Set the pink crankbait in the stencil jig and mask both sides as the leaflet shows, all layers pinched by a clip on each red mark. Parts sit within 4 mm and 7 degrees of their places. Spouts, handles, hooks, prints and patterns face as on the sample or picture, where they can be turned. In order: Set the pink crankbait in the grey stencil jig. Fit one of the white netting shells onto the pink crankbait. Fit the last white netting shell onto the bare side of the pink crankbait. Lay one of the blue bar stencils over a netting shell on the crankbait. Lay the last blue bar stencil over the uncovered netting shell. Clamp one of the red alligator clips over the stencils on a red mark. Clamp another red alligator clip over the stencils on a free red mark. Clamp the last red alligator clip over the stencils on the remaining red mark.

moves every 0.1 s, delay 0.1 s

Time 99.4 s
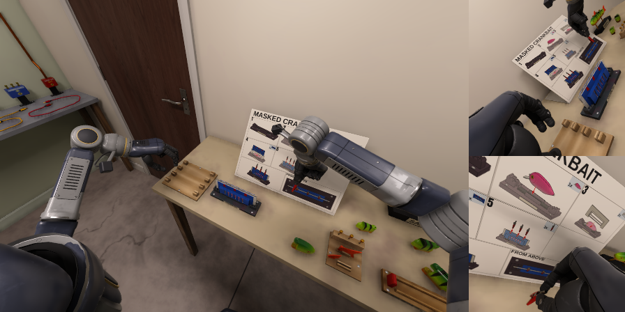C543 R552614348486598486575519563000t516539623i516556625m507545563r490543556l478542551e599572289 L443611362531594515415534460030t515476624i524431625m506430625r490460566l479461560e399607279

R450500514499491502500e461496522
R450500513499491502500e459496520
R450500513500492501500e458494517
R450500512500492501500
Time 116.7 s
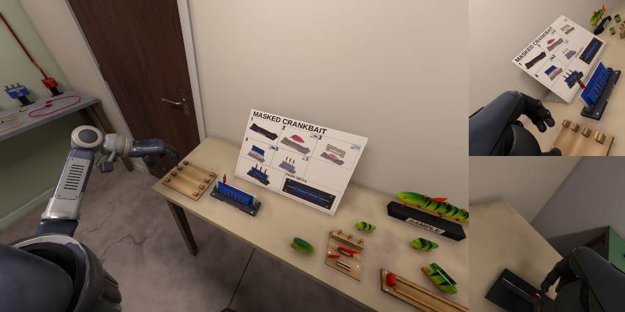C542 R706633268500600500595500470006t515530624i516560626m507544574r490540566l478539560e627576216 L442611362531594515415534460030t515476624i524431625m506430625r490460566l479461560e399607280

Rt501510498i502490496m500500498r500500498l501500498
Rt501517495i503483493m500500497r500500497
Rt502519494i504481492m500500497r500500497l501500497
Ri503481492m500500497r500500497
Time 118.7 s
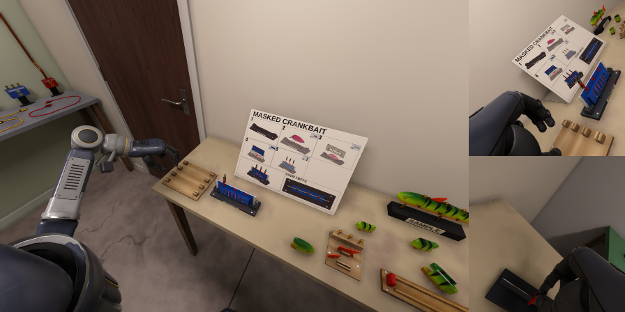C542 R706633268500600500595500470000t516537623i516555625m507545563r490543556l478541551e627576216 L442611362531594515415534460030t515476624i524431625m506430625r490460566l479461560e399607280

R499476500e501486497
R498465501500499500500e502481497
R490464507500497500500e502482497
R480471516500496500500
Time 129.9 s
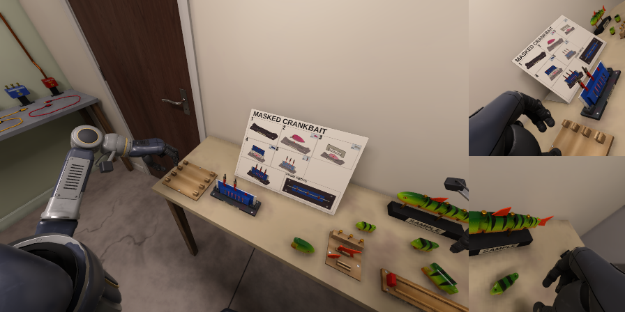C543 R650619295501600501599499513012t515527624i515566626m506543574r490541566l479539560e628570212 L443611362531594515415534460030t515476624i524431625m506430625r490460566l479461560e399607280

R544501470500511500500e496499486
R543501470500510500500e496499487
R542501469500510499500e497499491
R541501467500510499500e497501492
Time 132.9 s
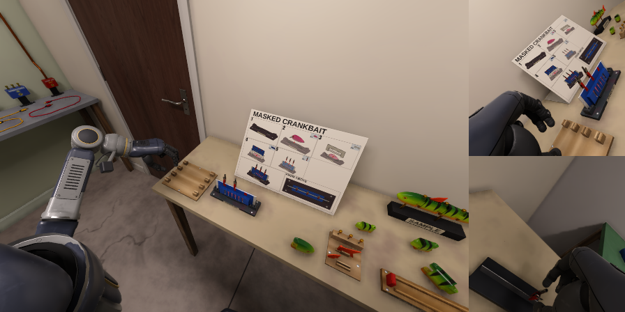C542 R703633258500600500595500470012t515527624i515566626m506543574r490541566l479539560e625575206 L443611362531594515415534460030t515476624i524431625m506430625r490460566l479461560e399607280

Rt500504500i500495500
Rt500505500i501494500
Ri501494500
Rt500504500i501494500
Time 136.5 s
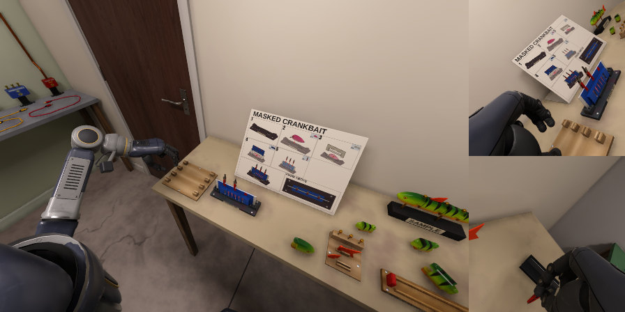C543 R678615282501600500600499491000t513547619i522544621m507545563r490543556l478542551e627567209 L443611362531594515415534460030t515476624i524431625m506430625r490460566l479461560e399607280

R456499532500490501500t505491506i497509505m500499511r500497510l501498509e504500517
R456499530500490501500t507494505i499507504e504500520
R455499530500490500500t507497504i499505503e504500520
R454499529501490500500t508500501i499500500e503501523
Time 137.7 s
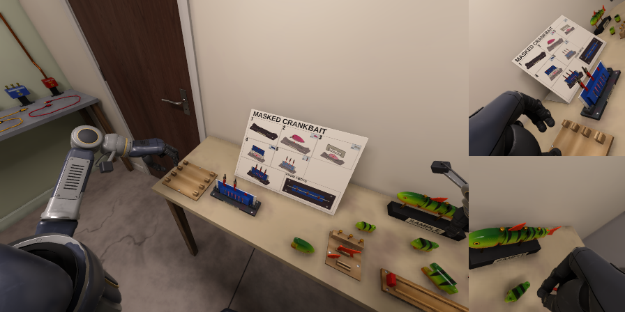C543 R645615306500600500599500516000t508544623i518548625m507544569r490541562l479539556e630567223 L443611362531594515415534460030t515476624i524431625m506430625r490460566l479461560e399607280

R502499497t505501499
R509501493t505493501i500506502m500500501r501500500
R518503488t504484502i499516503m500500502r500500502l500500501
R530506481t504480502i498521502m500500503l500500502
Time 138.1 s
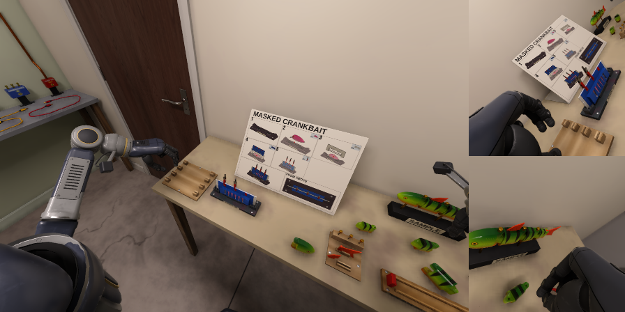C543 R646615305500600500599500516000t509545622i519548625m507544572r490541563l479539558e630567221 L443611362531594515415534460030t515476624i524431625m506430625r490460566l479461560e399607279

R538507476i498515500r500500502e496502477
R540508474t501493500e495502476
R537507476i499502499e495503480
R529506481t501500500i499500499e497501489
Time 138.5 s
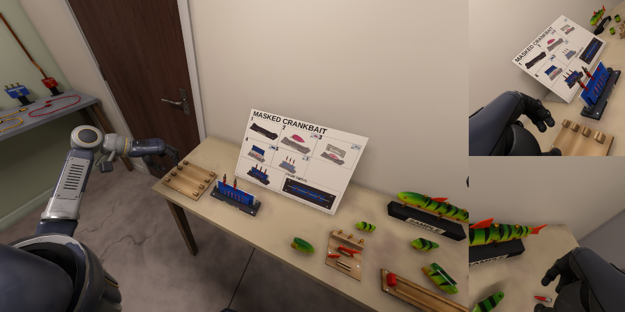C543 R661618296500600500599500516015t513525624i517568626m507544574r490541566l479539559e628568212 L443611362531594515415534460030t515476624i524431625m506430625r490460566l479461560e399607280

R519504488e498501493
R508500494500500499500i499500500
R501499498t501501501i499499500
Ri499499500
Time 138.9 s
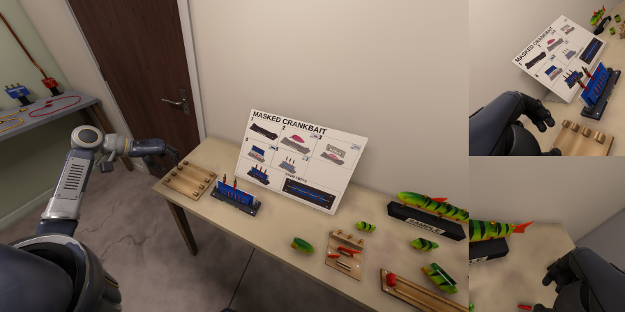C542 R671620290500600500599500516015t514525624i516568626m507544575r490541566l479539559e627569208 L443611362531594515415534460030t515476624i524431625m506430625r490460566l479461560e399607280

hold
R500501497499499500500
R504506491496495499500
R508513483492491497500
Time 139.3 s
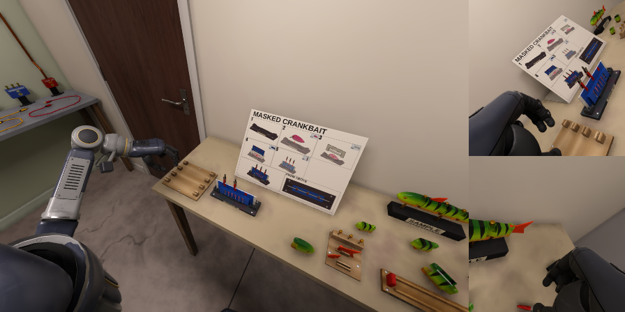C543 R671621290500600499599500517014t515526624i515568626m507544575r490541566l479539559e627569208 L443611362531594515415534460030t515476624i524431625m506430625r490460566l479461560e399607280

R512520474488486496500
R513524470486483496500
R511520474488486496500
R507513483492491497500
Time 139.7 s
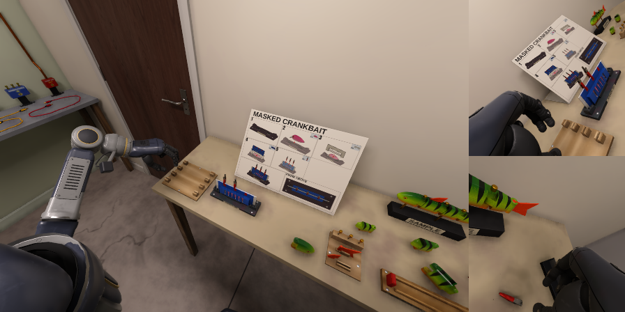C542 R676629280507598483593499536014t515526625i515567626m507544575r490541566l479539559e625570203 L443611362531594515415534460030t515476624i524431625m506430625r490460566l479461560e399607280

R503506492496495499500
Re501496501
hold
hold
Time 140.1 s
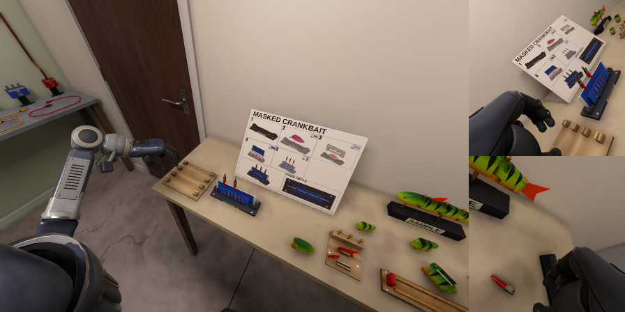C542 R678632275511597477590500544014t515526625i515567626m507544575r490541566l479539559e624569201 L443611362531594515415534460030t515476624i524431625m506430625r490460566l479461560e399607280

R498503503t500501500i500499500
R496507507t501506499i501494499m500500498r500500499l500500499
R493513513t500503500i500497500m499500500r499500500l500499500
R491517516t500503499i500497499m499500500
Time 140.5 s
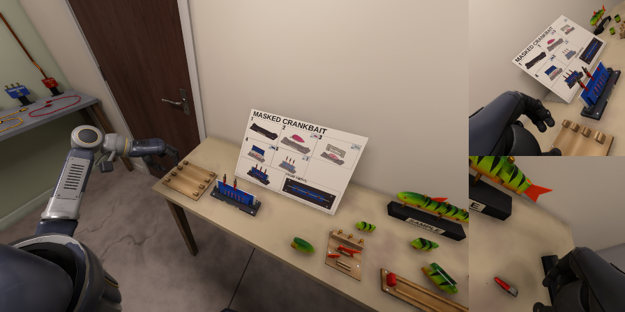C542 R677634277511597477590500544012t515528624i516566625m507544574r490541566l479539559e625570202 L443611362531594515415534460030t515476624i524431625m506430625r490460566l479461560e399607280

R491518516t500499500i499501500m500500501r500500501
R493517512l501500500
R496514506
R498511501
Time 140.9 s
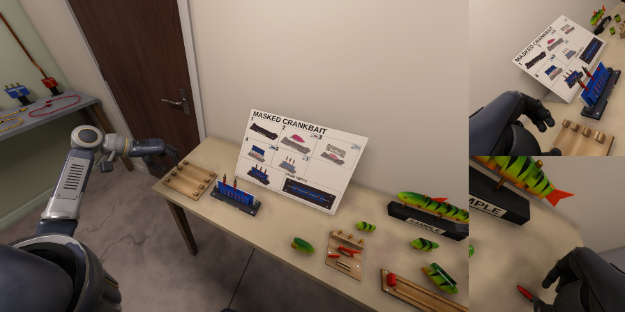C543 R674642283511597477590500544009t515530624i515564625m506544574r490540566l479539560e626575208 L443611362531594515415534460030t515476624i524431625m506430625r490460566l479461560e399607280

R499511499e500503503
R500510499
R500507500
R500505499
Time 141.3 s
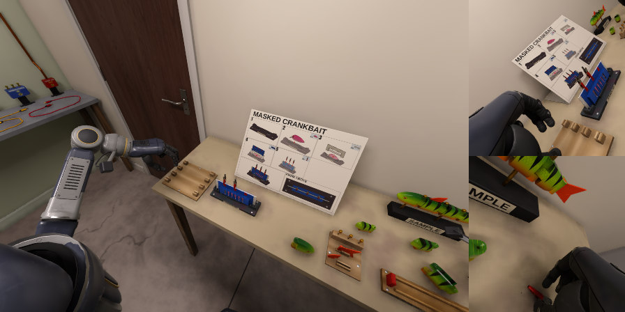C542 R674647284511597477590500544010t515529624i515565625m506544574r490540566l479539559e626578209 L443611362531594515415534460030t515476624i524431625m506430625r490460566l479461560e399607280

R499502499
R499500499
hold
Rt500503500i500497500
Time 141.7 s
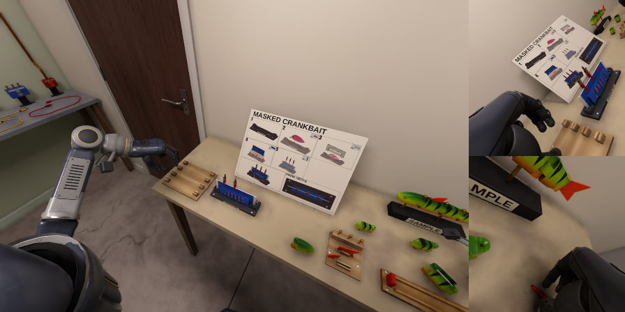C542 R674648284511597477590500544010t515529624i515565625m506544574r490540566l479539559e625578209 L443611362531594515415534460030t515476624i524431625m506430625r490460566l479461560e399607280

Rt500504500i500496500
hold
Rt500503500i501496500
Rt500503500i501496500
Rt500503500i501496500
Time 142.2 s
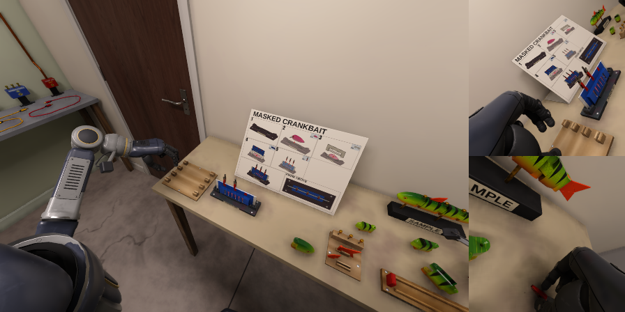C543 R674648284511597477590500544004t515533624i516560625m506544574r490540566l479539559e625578209 L443611362531594515415534460030t515476624i524431625m506430625r490460566l479461560e399607280

Rt500503500i500496500
Rt500503500i500496500
Rt499504500i500495500
Rt500502499i500497499r500500499
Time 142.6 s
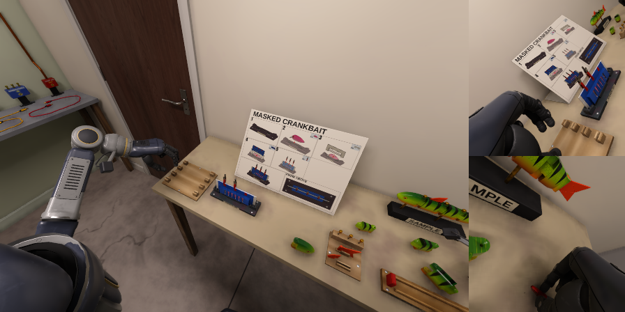C542 R674648284511597477590500544000t515536624i516556626m506544574r490540566l479539559e625578209 L443611362531594515415534460030t515476624i524431625m506430625r490460566l479461560e399607280

Rt500506498i501493497m500500497r500500497l500501498
Rt501506498l500500497
Rt501508498i501493498m500500497r500500497
Rm500500497r500500497l501500498
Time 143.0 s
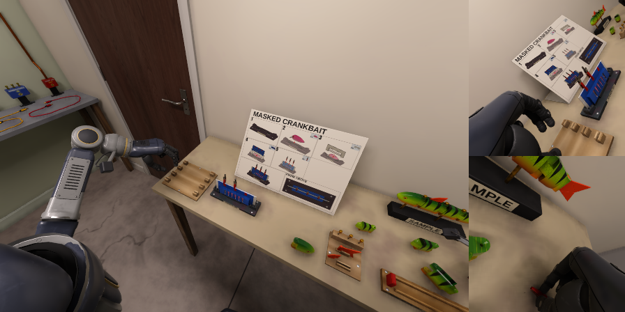C542 R674648284511597477590500544000t515537624i516555625m506544572r490540564l479539558e625578209 L443611362531594515415534460030t515476624i524431625m506430625r490460566l479461560e399607280

Rm500500497r500500497l501501498
Rm500500497r500500497l501501498
Rm500500497r500500497l500500498
Li500499500
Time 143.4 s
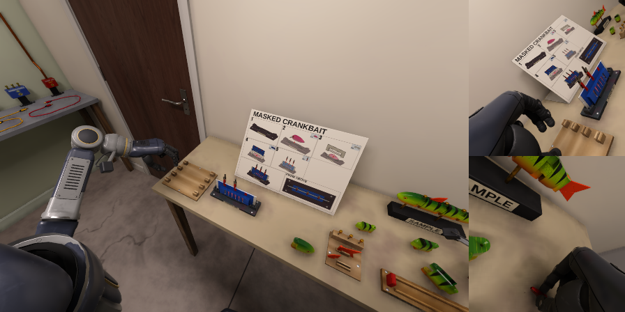C542 R674648284511597477590500544000t515537624i516555626m506544568r490540560l479540555e626578209 L443611362531594515415534460030t515476624i524431625m506430625r490460566l479461560e399607280

Rm500500497r500501498l500501498 Lt500504501i499494501m500504498
Lt500515502i497482502m499517487
Lt500527501i495474501m499526467
Rr499501499l500501500 Lt500530498i493474498m500518462
Lt500522497i494482496m501507467
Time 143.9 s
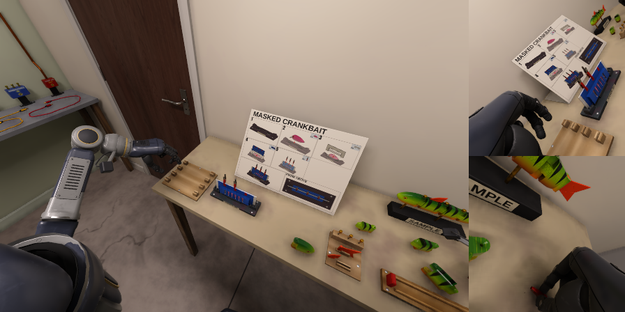C542 R674648284511597477590500544000t515537624i516555626m507544565r490541558l479541552e626578209 L443611362531594515415534460045t515491626i521413627m505449609r490460566l479461560e399607280

Lm501502484
Lm500502493
Lm500500497
R500499499 L502499499t500496501i500503500
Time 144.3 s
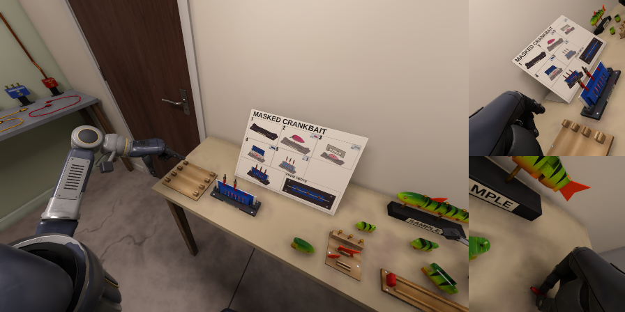C542 R674648284511597477590500544000t515537624i516555626m507544565r490542557l478542552e626578209 L443611362531594515415534460069t515512623i515398625m506457577r490460566l479461560e399607280

R500493499 L517495499497498502500t500488501i500511500
R499484499 L534490499494496505500t500484501
R498470500 L547491499492495507500t500487500i500507499
R495459502499498499500e504476497 L553495498491494508500t500488500i500509499e503485526
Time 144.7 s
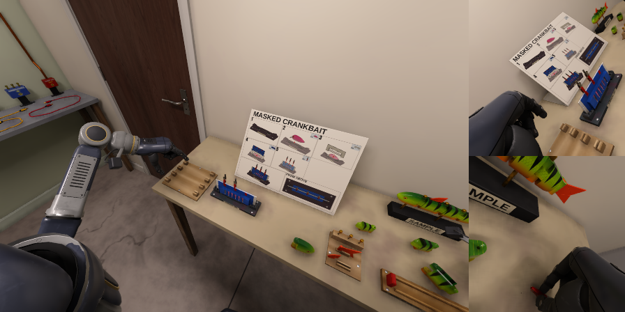C542 R674645284511597477590500544000t515537624i516555626m507544565r490542557l478542552e626577209 L450609362527596511415529456053t515501624i515409626m506457575r490460566l479461560e400605283

R482463507496490499500e504475500 L555497497491494507500t500487500i500512500e506482531
R468475512492483499500e503480503 L555498496490494507500t500487500i500512500e511481535
R457486517490478498500e504484508 L555498495489494507500t500489500i500512500e517480539
R451492520489474497500e504485513 L555497494489493506500t500491500i500511500e523479540
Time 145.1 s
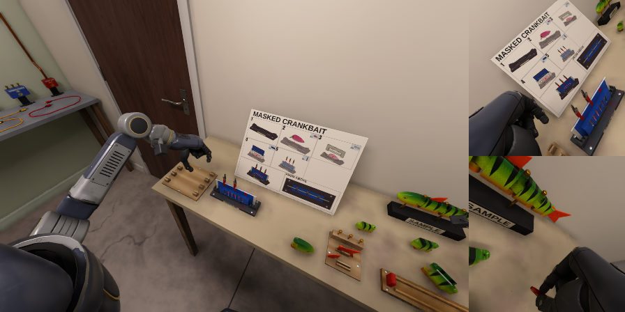C542 R666631287516595473583502556000t515537624i516555626m507544565r490542557l478542552e627568208 L473608361515599498417511446031t515485624i515422625m506457575r490460566l479461560e402598296

R449494520488473495500e505487517 L555497494489493506500t500492500i500505500e528479539
R449494519489473494500e505487521 L554497493489493506500t500498500i500504500e534478538
R448494520490473494500e505488524 L554498491489493505500t501497500e539479535
R448495519490473493500e504489528 L554498490489493505500t500498499i500505499m500500499e544481531
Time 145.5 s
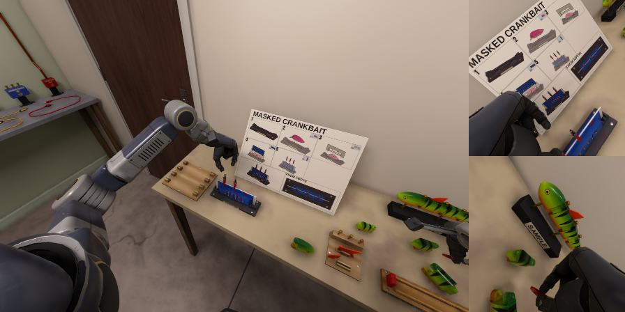C543 R645627296536588467555509583000t515537624i516555626m507544565r490542557l478542552e629561215 L498607358506598482422493437017t515476624i515431626m506457575r490460566l479461560e414588313

R448495519491472491500e503490532 L553498490488494505500t500498500i500501500e548482527
R448495518492473491500e502491535 L553498489488494504500t500497499i500504499e550483522
R448495517494473490500e500493538 L553498488488493504500t500500501i500499500m500500501e552485517
R448495517495473489500e497494540 L552498487488493504500e553485512
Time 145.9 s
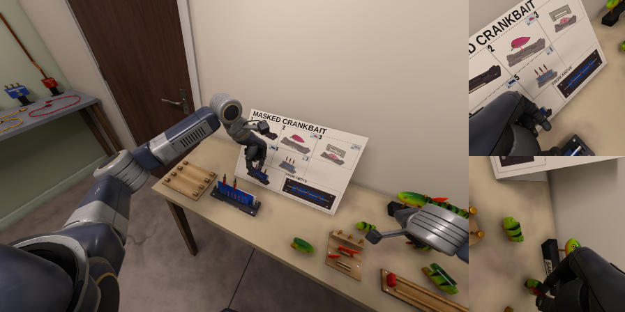C543 R623625304559577476518517597000t515537624i516555626m507544565r490542557l478542552e630557228 L521607353501593464430475433013t515473624i515434625m506457574r490460566l479461560e435580325

R448495517496473489500e496495541 L551498485487493504500
R449494517497473488500e493495543 L549498485488494503500
R449495516499473488500e490496543 L540498487490495502500
R449496516500473488500t502507498e487498543 L527499490493496501500
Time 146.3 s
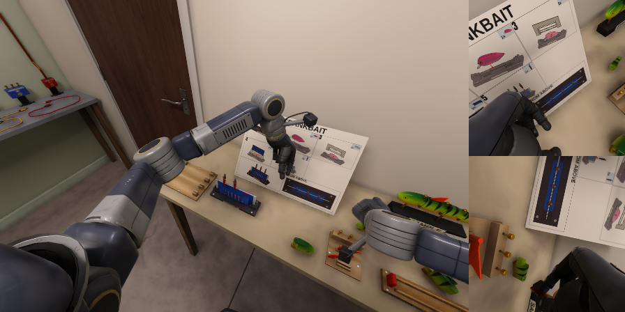C543 R601622313577564500480523595000t515537624i516555626m507544565r490542557l478542552e627554246 L544605347499585447439457433014t515474625i516433625m506457575r490460566l479461560e458574329

R449496516501473488500e484501541 L513499494
R450495516503472488500e481501537 L503499497499499500500
R451495516504472488500e482498533 L498499499
R452496516505473489500e482499530
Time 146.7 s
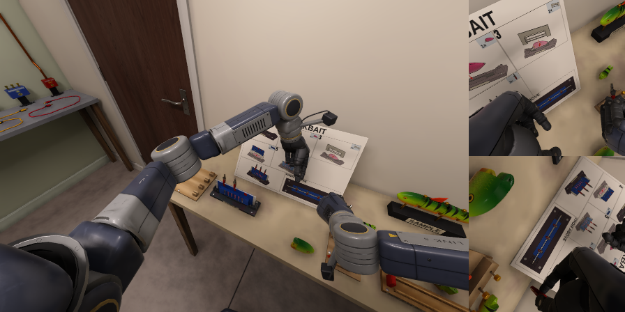C543 R580620322580549535448528581000t516537624i516555626m507544565r490542557l478542552e620554264 L552605344500581441442452434014t515474625i516433625m506457575r490460566l479461560e466572328

R452496515507473490500e481500527
R455496515507473491500e483496521
R463497512506478492500e487496516
R474498509504485495500e491498510
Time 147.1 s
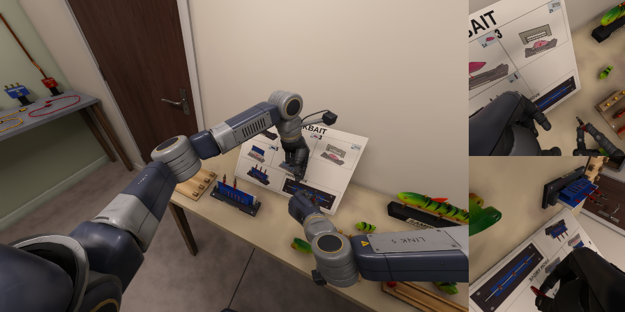C543 R559618330565532569424532557000t516537624i516555626m507544565r490542557l478542552e612553276 L552605344500581441442452434014t515474625i516433625m506457575r490460566l479461560e466572328

R486499504502492498500
R496499501501497499500
R500499499
hold
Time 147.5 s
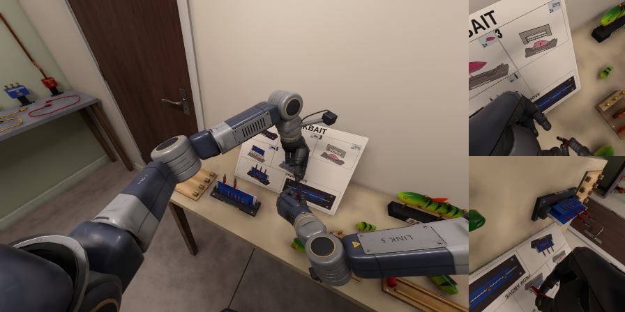C543 R551617333556526579418535546000t516537624i516555626m507544565r490542557l478542552e610553279 L552605344500581441442452434014t515474625i516433625m506457575r490460566l479461560e466572328

hold
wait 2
L498500500
hold
hold
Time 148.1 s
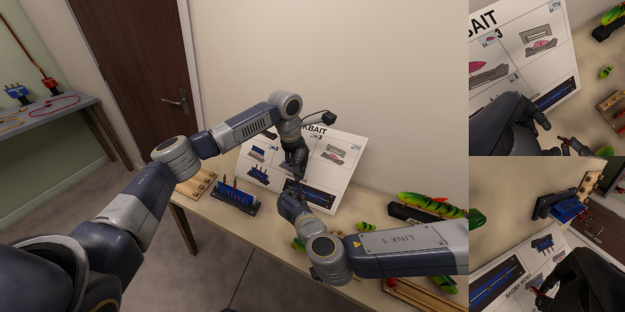C543 R551617333556526579418534546000t516537624i516555626m507544565r490542557l478542552e610552279 L552605344500581441442452434014t515474625i516433625m506457575r490460566l479461560e466572328

hold
L500503495501500499500t500496499i500501500
L500506492502499498500t500491498i500505499m500500498r500500499l500500499
L500508491t500497499i499500500m500500499r499500500l501500500
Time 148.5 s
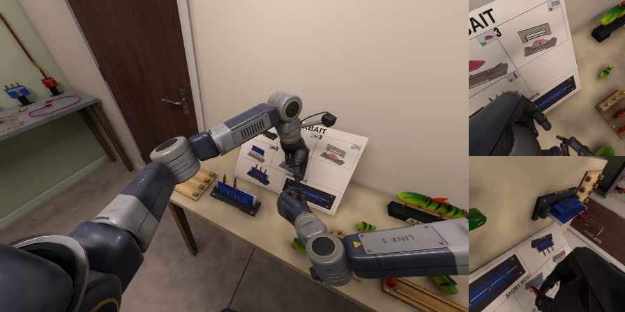C543 R551617333556526579418534546000t516537624i516555626m507544565r490542557l478542552e610552279 L552607343501581442442453434012t515472624i516433625m506457575r490460566l479461559e465573328

L500508491t500496499i500503499m500500499r500500499l500500499
L500508492t500502500i500499500m500500501r500500501l500500501
L500508493t501497499i501504499m500500499r500500499l500500499
L499506494t501493498i501507498m500500497r500500497l501500497
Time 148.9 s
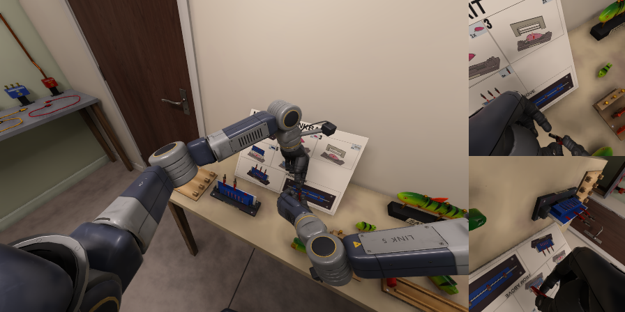C543 R551617333556526579418534546000t516537624i516555626m507544565r490542557l478542552e610552279 L553610340502582442442454433007t515468623i516435624m506457574r490460566l478461559e464576328

L499504496t501492498i501508498
Lm500500497r500500497
L499500498m500500497r500500497l501499498
Lt500496499i500504499m500500497l501499498
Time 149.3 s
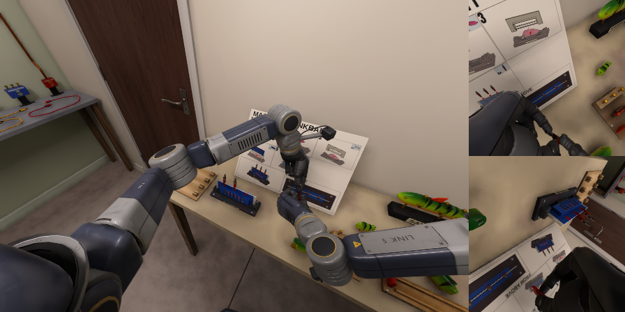C543 R551617333556526579418534546000t516537624i516555626m507544565r490542557l478542552e610552279 L553612339502582442442454433003t516465623i516439624m506457570r490460562l479461556e463578328

Lt500497500i500503500m500500497r500500497l500500498
Lm500500497l500500498
Lt501494499i501506499m500500497r500499497l500500498
Lt501493498i501506498l500499498
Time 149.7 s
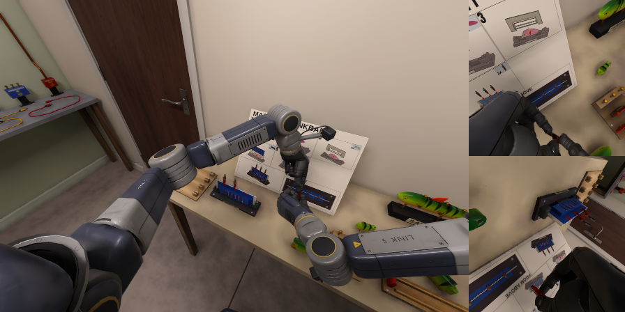C543 R551617333556526579418534546000t516537624i516555626m507544565r490542557l478542552e610552279 L553612339502582442442454433003t515465623i516439624m506457566r490460559l479460553e463578328

Lt501491498i501508498m500499498
Lr500499499l500499499
Ll500499499
Lt500491497i501510497m500499499r499499499
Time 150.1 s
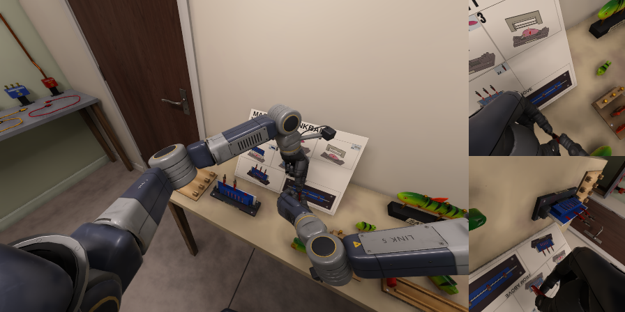C543 R551617333556526579418534546000t516537624i516555626m507544565r490542557l478542552e610552279 L553612339502582442442454433002t516464624i516439625m507456563r490459557l478459551e463578328

Lr499499499
hold
Rt500505498i501495498 Lt501489496i502512496r500499500
Rt500502499i500498499 Lt502482493i503519493
Rt500499500i500501500 Lt502481493
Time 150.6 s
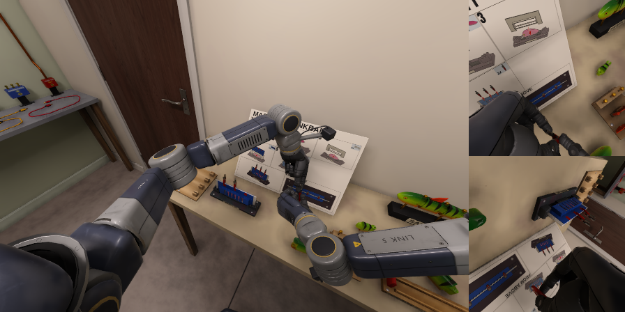C543 R551617333556526579418534546000t515537624i516555626m507544565r490542557l478542552e610552279 L553612339502582442442454433002t515464623i516439625m507455563r490458556l478459551e463578328

Rt501498500i500502500
Rt501497500i500503500 Li503518493
Rt500496500i499504500 Lt503482493
Rt500494500i499509500m500499503r500499504l500499502
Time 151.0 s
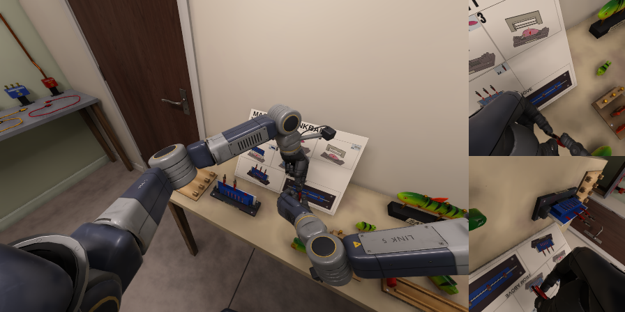C543 R551617333556526579418534546001t516534624i516558626m507544565r490542557l478542552e610552279 L553612339502582442442454433000t515462623i516441624m507455562r490457556l478459551e463578328

Rt499495500i499507500m500498504l501498505
Rm500500507
Rr500500502l500500503
Rr500500502l500500502
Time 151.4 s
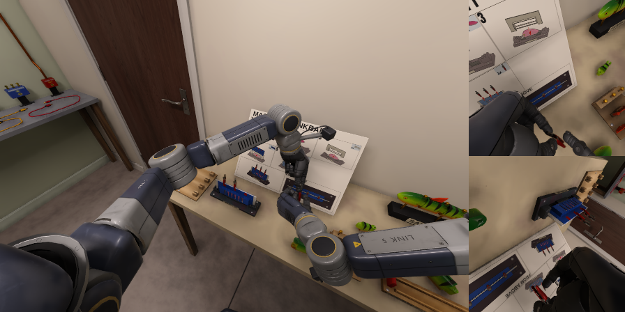C543 R551617333556526579418534546010t515529624i515565626m507543571r490541562l479540557e610552279 L553612339502582442442454433000t515462623i516441624m507455562r490457556l478459551e463578328

Rm500500502r500500502l500500502
Rm500500502r500500502
Rr500500502
Rl501499501
hold
Rr500499501
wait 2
Lt503480491i504520491
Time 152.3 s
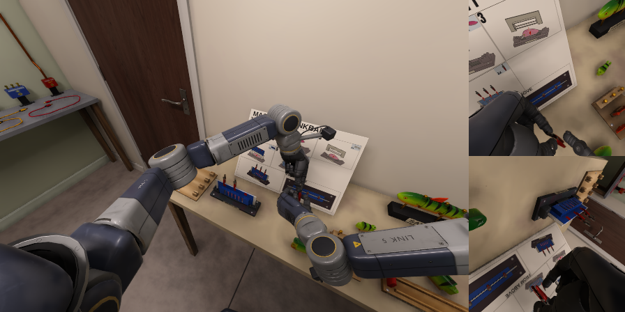C543 R551617333556526579418534546011t515529624i515565626m507543574r490540566l479539560e610552279 L553612339502582442442454433000t515462623i516441624m507455562r490457556l478459551e463578328

Lt503479491i504521491
Lt503479491i503522490
Lt504480492
hold
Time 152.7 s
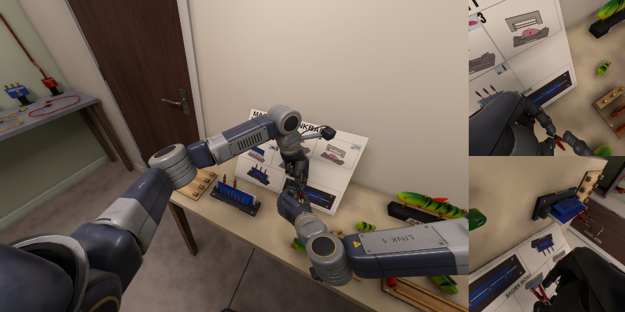C543 R551617333556526579418534546011t515529624i515565626m507543574r490540566l479539560e610552279 L553612339502582442442454433000t512459622i522443624m507455563r490457556l478459551e463578328

Lt508480492i498521490
hold
Lt509481492i499521490
Rt500504500i500495500 Lt510482493i500518492r500499499
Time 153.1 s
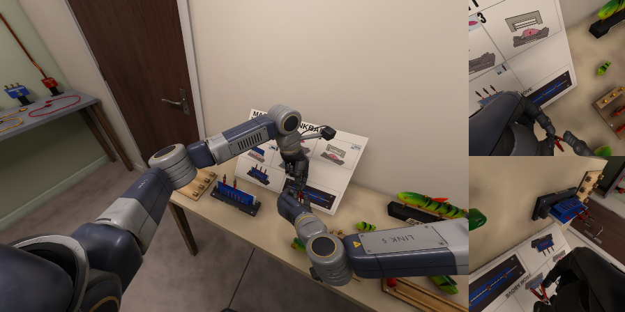C543 R551617333556526579418534546011t515529624i515565626m507543574r490540566l479539560e610552279 L553612339502582442442454433000t512459622i520444624m507455563r490457556l478459551e463578328

Ri500494500 Lt509485494i500515494
Rt500504500i501494500 Lt507487495i498514494
Rt500504500i501494500 Lt506489496i495514494
Rt500504500i501494500 Lt505490496i500511496
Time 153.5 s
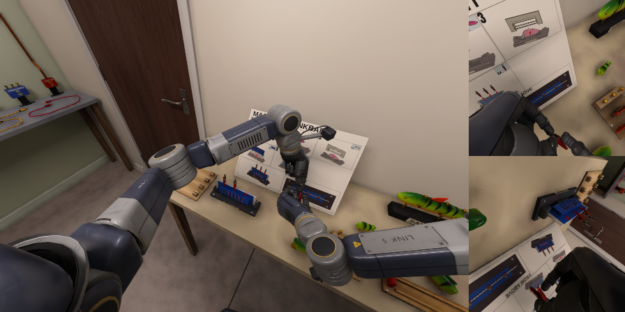C543 R551617333556526579418534546004t515533624i516559626m507543574r490540566l479539560e610552279 L553612339502582442442454433000t518461623i516442625m507455563r490457556l478459551e463578328

Rt500504500i501494500 Lt501489496i501510497
Rt500501500i501495500
Rt500504499i500495498l500501499 Lt499489496
Rt501509497i501492496m500500497r500500497l500500498 Li502512496
